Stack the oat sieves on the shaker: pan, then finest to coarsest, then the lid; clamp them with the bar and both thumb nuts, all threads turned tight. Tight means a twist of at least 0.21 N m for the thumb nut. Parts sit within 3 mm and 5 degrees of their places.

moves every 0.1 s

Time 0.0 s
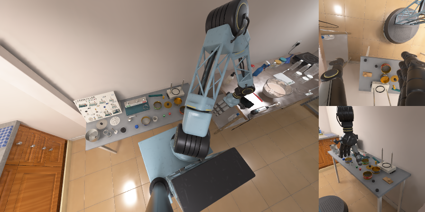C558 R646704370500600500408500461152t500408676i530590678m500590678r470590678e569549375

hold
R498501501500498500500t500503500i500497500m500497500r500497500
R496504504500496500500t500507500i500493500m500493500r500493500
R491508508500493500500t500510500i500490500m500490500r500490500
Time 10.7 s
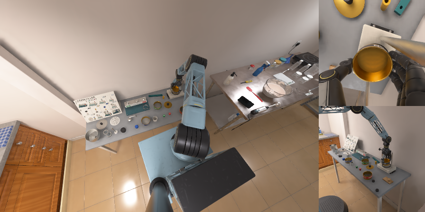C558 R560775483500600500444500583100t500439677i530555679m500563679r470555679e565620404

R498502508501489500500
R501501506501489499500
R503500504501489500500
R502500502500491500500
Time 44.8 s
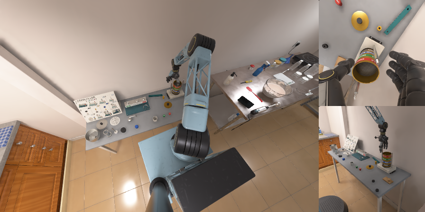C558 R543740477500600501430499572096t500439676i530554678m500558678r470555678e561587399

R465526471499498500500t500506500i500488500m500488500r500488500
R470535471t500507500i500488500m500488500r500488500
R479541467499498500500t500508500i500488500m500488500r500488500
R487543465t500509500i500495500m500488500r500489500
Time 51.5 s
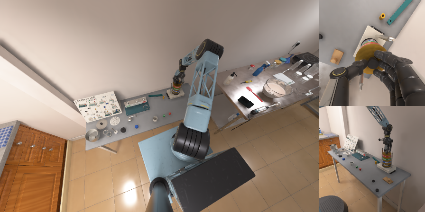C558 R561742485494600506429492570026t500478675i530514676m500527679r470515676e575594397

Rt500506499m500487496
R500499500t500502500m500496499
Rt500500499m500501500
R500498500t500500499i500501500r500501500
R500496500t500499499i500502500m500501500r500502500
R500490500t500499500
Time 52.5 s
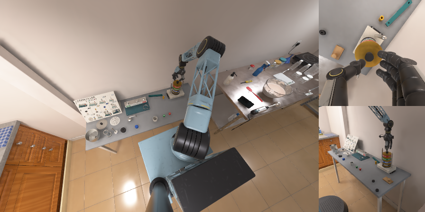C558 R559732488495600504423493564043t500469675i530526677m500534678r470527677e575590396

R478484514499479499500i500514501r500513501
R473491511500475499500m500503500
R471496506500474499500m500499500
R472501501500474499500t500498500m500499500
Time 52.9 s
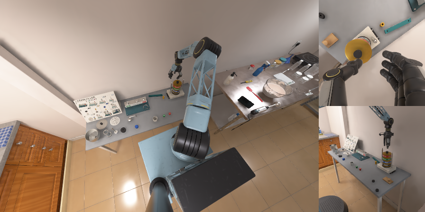C558 R548728492495600502406495533054t500461676i530537678m500538678r470537678e571592398

R474505500500474499500m500499500
R475510498500474499500
R476513496500474499500
R476515493500474499500
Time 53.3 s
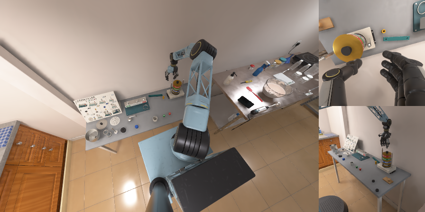C558 R537733491496600500400496495054t500461676i530537678m500538678r470537678e568596400

R477518492500474499500
R477521491500474499500e496515504
R476523490500475500500
R475527489500475500500
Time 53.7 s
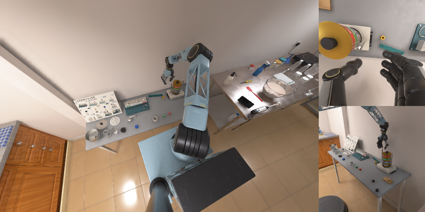C558 R528742487497600498409497459054t500461676i530537678m500538678r470537678e565603402

R473530490501474499500
R471535489501474499500
R470537490501474499500
R471538489501473500500
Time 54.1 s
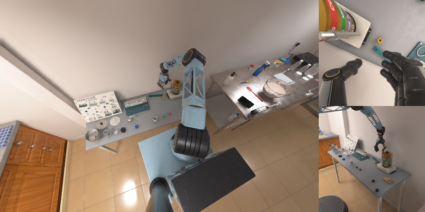C558 R516757482499600498432498427054t500461676i530537678m500538678r470537678e560612404

R471538490501473500500
R471539491501473500500
R471539492502473499500
R473537493502474499500
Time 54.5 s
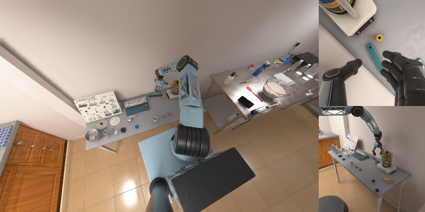C558 R504773479500600499465499406054t500461676i530537678m500538678r470537678e552625406

R474534494501476500500e486534501
R478531497501478500500
R481528498501481500500
R483523500501483500500
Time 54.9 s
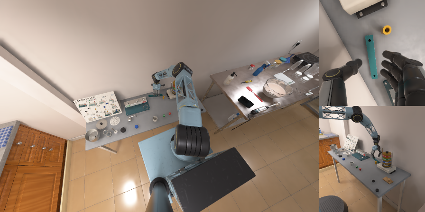C558 R495785477500600500496500400054t500461676i530537678m500538678r470537678e546638406

R485519500500486500500
R490513500500490500500
R494509500501493501500
R497504500
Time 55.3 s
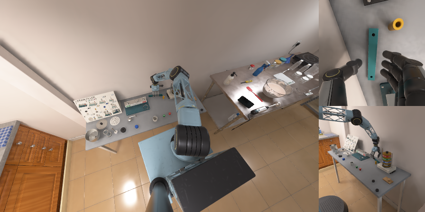C558 R491791478500600500510500401054t500461676i530537678m500538678r470537678e542645406

R499501499500499500500
hold
hold
R500500500
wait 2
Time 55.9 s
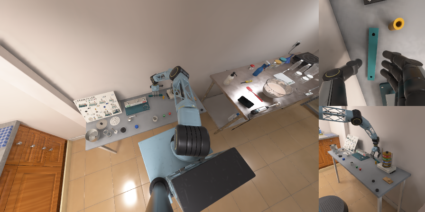C558 R491791477500600500510500401054t500461676i530537678m500538678r470537678e541646406

R499504499499500500500t500501500i500499500m500498500r500499500
R499510499t500505500i500495500m500494500r500495500
R499516499499500500500t500508500i500492500m500491500r500492500
R500519500t500511500i500489500m500489500r500489500
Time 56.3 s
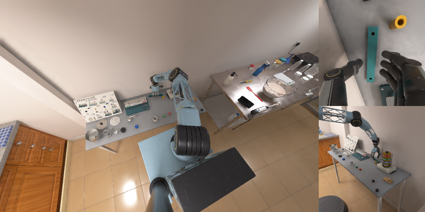C558 R490794477500600499510499401046t500464676i530534678m500533678r470534678e540650405

R500517500t500512500i500489500m500489500r500488500
R500512501t500512500i500489500m500489500r500488500
R500506500t500512500i500489500m500489500r500489500
Rt500503499i500500499m500499499r500500499
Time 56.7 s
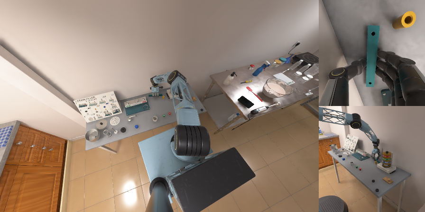C558 R490798478500600499510499400025t500474676i530522678m500522679r470521678e538654405

Rt500513495i500497498m500496498r500497498
Rt500522490i500492496m500491496r500492496
Rt500524489i500490496m500489495r500489496
Rt500524490i500487496m500487496r500487496
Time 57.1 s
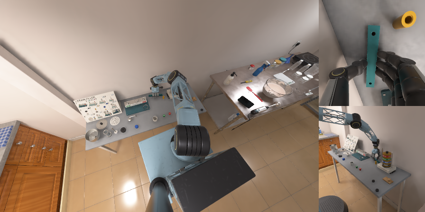C558 R490799478500600499510500401022t500476675i530522677m500521677r470521677e538654404

Rm500487496
hold
hold
R500494498500500500500
R501482497501501500500
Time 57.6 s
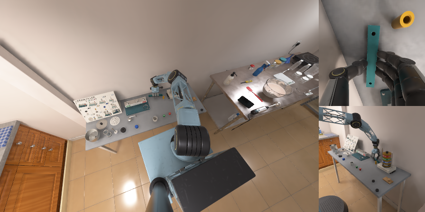C558 R490797477500600500510500400015t500481673i530519677m500519677r470519677e539653404

R502468498501503500500
R504462496500505500500t500518492i500491497m500490497r500491497e515463505
R508458495499510500500t500519492m500490497r500491497
R511458494499515500500
